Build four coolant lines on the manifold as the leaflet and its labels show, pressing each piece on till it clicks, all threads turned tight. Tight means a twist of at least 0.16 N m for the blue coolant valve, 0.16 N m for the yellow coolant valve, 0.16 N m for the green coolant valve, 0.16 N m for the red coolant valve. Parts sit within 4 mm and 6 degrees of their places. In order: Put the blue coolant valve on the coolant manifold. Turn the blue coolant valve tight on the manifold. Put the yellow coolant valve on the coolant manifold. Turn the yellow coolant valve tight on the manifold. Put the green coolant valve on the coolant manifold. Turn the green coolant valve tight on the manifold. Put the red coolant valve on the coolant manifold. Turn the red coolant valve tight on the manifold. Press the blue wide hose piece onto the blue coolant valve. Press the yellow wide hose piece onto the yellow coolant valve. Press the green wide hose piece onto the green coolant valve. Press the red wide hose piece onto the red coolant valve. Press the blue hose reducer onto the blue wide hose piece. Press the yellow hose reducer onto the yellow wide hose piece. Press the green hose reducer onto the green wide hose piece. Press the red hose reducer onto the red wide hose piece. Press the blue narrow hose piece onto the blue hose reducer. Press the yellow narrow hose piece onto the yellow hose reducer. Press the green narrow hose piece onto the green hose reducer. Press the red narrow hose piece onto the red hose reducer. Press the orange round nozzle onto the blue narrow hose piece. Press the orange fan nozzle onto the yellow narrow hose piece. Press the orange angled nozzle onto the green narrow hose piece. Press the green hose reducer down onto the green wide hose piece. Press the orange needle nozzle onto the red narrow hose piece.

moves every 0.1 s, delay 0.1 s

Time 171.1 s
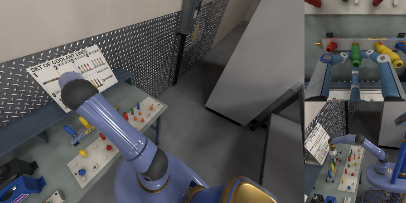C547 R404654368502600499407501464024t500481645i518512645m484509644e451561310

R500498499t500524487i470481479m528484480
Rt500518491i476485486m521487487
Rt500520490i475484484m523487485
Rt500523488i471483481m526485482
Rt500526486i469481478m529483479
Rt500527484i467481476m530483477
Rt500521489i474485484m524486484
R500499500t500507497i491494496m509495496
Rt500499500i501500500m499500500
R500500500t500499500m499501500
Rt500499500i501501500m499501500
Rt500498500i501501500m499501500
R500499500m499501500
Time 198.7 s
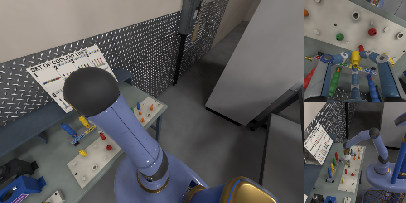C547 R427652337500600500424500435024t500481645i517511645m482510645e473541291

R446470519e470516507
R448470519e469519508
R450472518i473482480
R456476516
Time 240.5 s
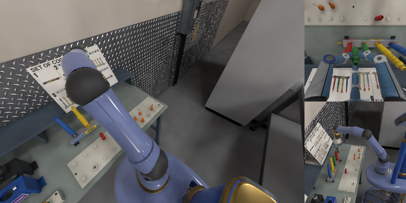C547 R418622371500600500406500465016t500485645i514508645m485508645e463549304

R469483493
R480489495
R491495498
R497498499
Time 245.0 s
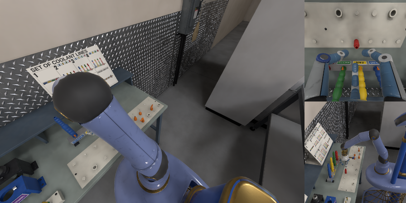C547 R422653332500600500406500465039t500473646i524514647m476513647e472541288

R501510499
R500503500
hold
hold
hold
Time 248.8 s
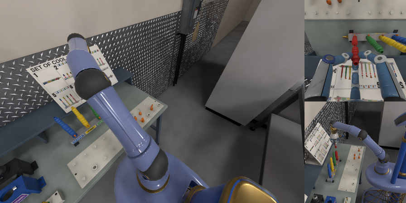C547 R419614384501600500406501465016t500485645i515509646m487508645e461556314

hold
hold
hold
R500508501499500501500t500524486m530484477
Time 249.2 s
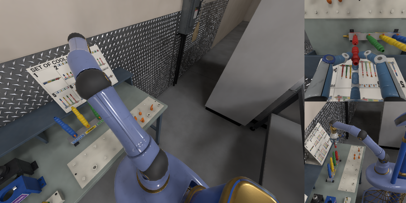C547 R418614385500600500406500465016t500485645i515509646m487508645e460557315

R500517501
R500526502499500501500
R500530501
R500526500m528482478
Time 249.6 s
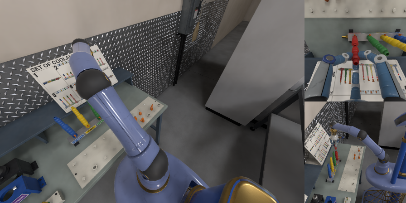C547 R418622385499600499406499465016t500485645i515508646m488509645e460557316

R500518500
R500512500500500500500
R500512500t500523486i468485475
R500512500e495503499
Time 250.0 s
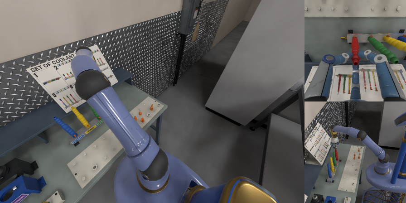C547 R418629385499600499406499465016t500485645i515507645m488509645e459558316

R500515500
R499515500t500525485i468483476m529481476
hold
hold
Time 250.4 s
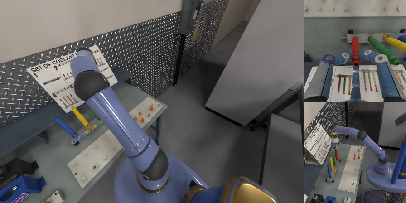C547 R418630386499600499406498465016t500486644i516508644m488510644e458558316

R499509501
R499504501t500519490i474486484m523485484
R499502501t500507497i490495496m509494496
R499502500t500499500i499500500m500500501
R499502500i500501500m499500500
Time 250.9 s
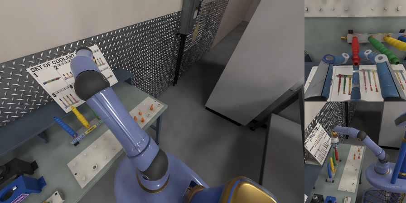C547 R418629385499600499406499465017t500485645i516508645m488510645e459558316

Rt500499499i501501499m499501499
Rt500499499i501501499m499501499
R500500500
R500493500t500493501i505503501m493503501
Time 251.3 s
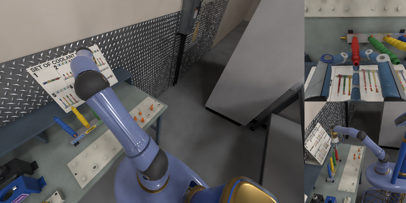C547 R418630385499600498406499465022t500482644i519509645m486511644e459558316

R501484499t500490502i506504502m492503502
R503471497t500492502i504504502m493502502
R509464493i502502501m495501501
R523474483
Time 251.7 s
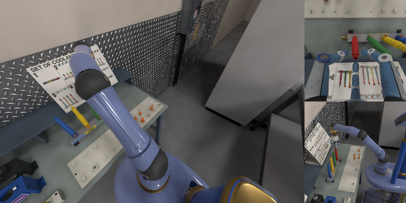C547 R419621384499600499406499465037t500473646i523513647m479514646e460557315

R538492474
R546513474
R548528480
R547538487
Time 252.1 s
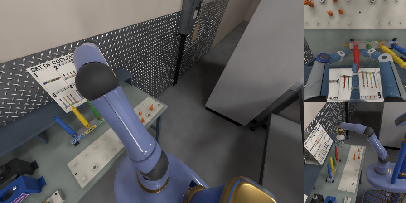C547 R435621375498600499406498465039t500473646i524513647m477514646e470546306

R545541490500499499500e513492492
R543543492
R541543494
R542544495
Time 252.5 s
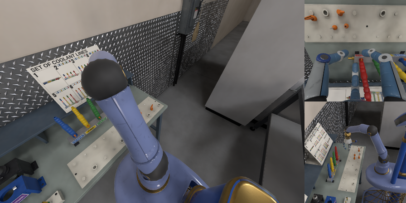C547 R453638371499600499407498464039t500473646i524513647m477514646e477542302

R541544495
R534544495501500499500
R524540496
R513531498
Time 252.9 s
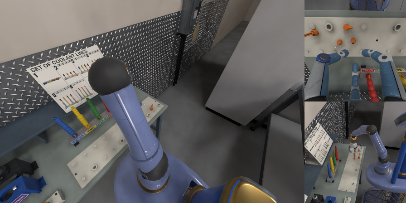C547 R469657370499600499407499464039t500473646i524513647m477514646e479543306

R506521499
R501510500
hold
R500500500
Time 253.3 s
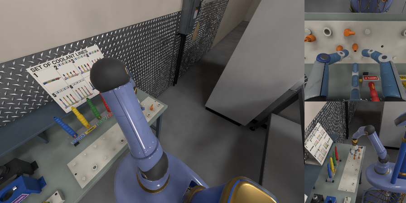C547 R471664369500600499406500465039t500473646i524513647m477514646e477545311

hold
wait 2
R500508500
R499517500t500502500i497499500m502499500
R499529500t500503499i496498498m503498499
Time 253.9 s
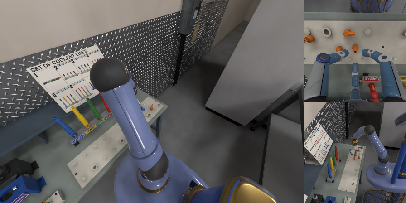C547 R471666369500600499407500465039t500473646i524513647m477514646e476546311

R499536500501500500500t500511496i486492494m513492495
R500532500t500504500i497498500m503498500
R500522500t500506502i495497502m505497502e493511512
R500510499i501501503m499500503
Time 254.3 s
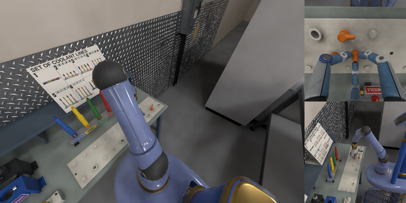C547 R471679369500600500407500464022t500480645i516509645m484510645e473551319

R500504499i498499501m502499501
R500500500t500505498i494496497m507496497
Rt500515492i481489489m520489488
Rt500523486i472484479m529483479
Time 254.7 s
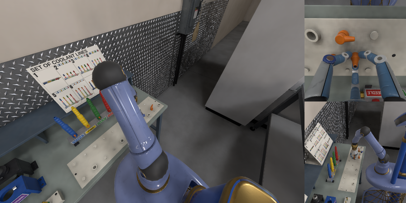C547 R471681369500600500407500464018t500483647i515508646m485509646e472553320

Rt500520488i475486482m525485482
Rt500519489i476486483m524485483
Ri476486483
R500499500t500519489i475485482m525485482
R500493500
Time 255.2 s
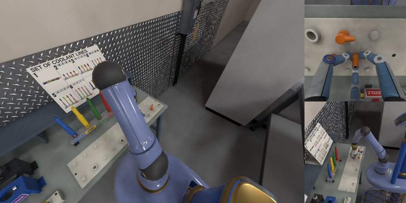C547 R471681369500600500407500464016t500484646i514508645m486509646e472553320

R500484500
R500469500
R500455500
R494446497
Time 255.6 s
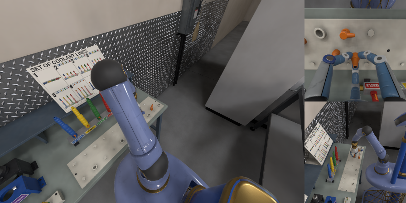C547 R471672369500600501407500465016t500484646i514508645m486509646e474549316

R486444494
R471450489
R457460484i474486482m525484482
R448467480e496495478
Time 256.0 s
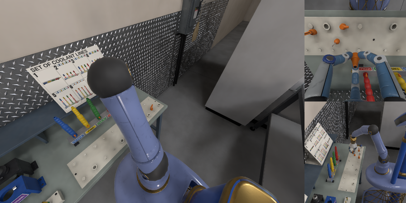C547 R463650366499600501406500465016t500484646i514508645m486509645e480541303

R445471479
R443473478
R444474479
R444474479
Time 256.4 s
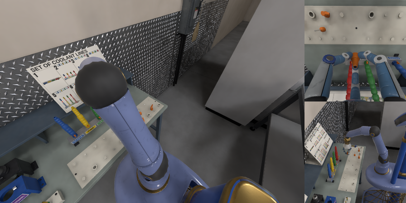C547 R440638357500600501406500465016t500484646i514508645m486508645e478540295

R445474479
R445474478
R444475479
R443474479
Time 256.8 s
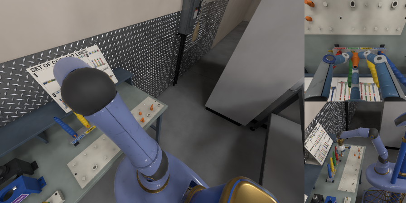C547 R417627348500600501407500464016t500484646i514508645m486508645e472541292

R444475479
R444474479e468518498
R445475479e465521499
R448476480
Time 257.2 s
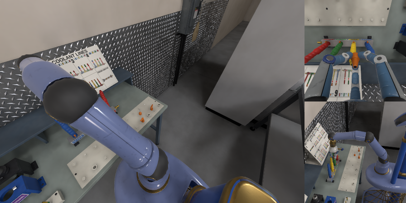C547 R394616339500600500407500464016t500484646i514508645m486508645e461547291

R455479483
R467485489
R479491493
R490496497
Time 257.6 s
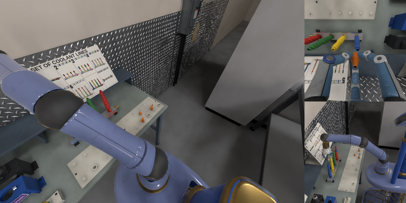C547 R377609332500600501407501464016t500484646i514508645m486508645e449557293

hold
hold
hold
hold
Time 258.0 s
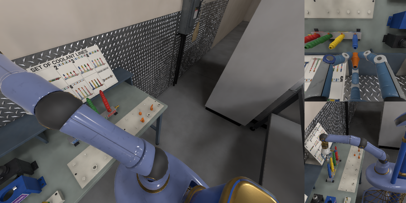C547 R376608332500600500407500464016t500484646i514508645m486508645e447559294

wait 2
R500508500499500499500
R499517501
R499526501499500498500
R500530500
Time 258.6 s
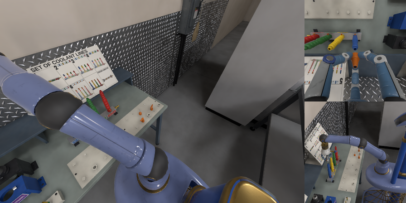C547 R376612332501600499407500464016t500484646i514508645m486508645e446559294

R500526499
R500518500
R501513500
R500513500
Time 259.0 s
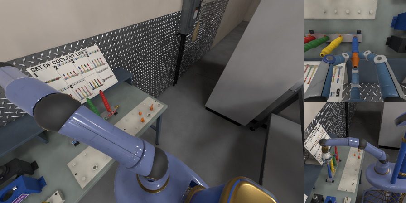C547 R375622332502600499407501464016t500484646i514508645m486508645e445560293

R499515500t500521488i473486481m527484481
R499516501t500522487i472485480m528484479
Rt500523486i472484479
R499512501i471483478m529483478
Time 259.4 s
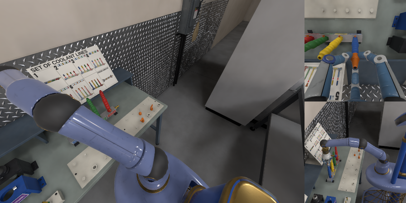C547 R375624332501600499407501464015t500484645i513508645m486508645e445560293

Rt500525485i470482476m530482476
R499511500i469482476m531482476
hold
R499508501
R499505501
R499503501
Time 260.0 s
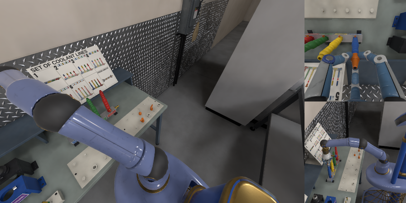C547 R375624332501600499407501464015t500484645i513508644m486508644e445560293

R499502500
R500502500
R500501500
hold
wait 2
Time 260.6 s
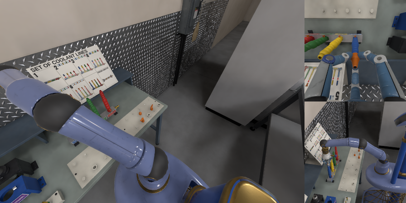C547 R376624332502600499407501464016t500484645i513508645m486508645e445560293

Rt500521488i474485481m526485482
R500500501t500515492i481489488m519489488
R500499501t500510496i487492493m513492493
R500498500t500507497i490494495m510494495
R500497500t500506498i492496497m507496497
R500497500t500505498i494497497m506497498
R500497500t500504498i495498498m505498498
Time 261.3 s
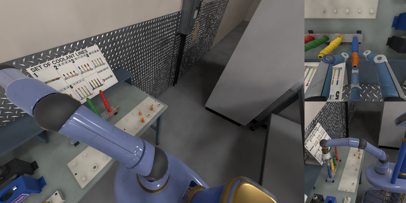C547 R376623332502600499407501464018t500483646i515508646m485508646e446560293

R500497500t500503498i496498498m504498498
Rt500503499i496499498m503498498
Rt500503499i497499498
Rt500502499m502499499
Ri497499499
hold
Ri498499499
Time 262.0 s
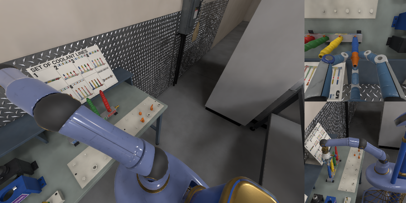C547 R376623332502600499407501464020t500482646i515509646m485509646e446560293

Ri498499499m501499499
R500498500t500501500i499500500m501500500
Rt500499500i501500500m499500500
Rt500498500i501501500m499501500
Rt500498500i502501500m498501500
Rt500497500i502501500m497502500
